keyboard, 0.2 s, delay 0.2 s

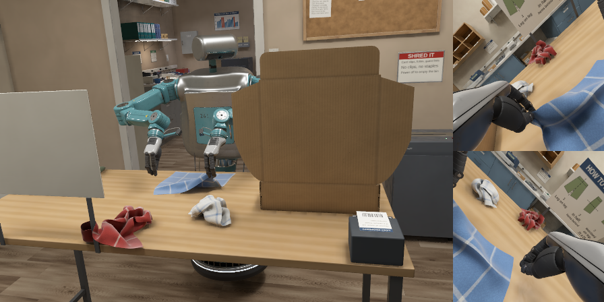R -315 464 1428, -3 99 -11, -25 -11 -96, 0, tips 14 46 124, 22 53 126, 4 48 125. L -86 464 1365, -3 99 -10, 23 10 97, 0, tips 14 -49 120, 21 -56 125, 3 -54 123. Base. Camera 536, -2 27 96, 100 7 0

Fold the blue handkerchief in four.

R> d2 r5 w8 k1 thumb 1 13 -7 index -1 -9 -5 middle 0 -5 -3 L> d3 r6 w8 k1
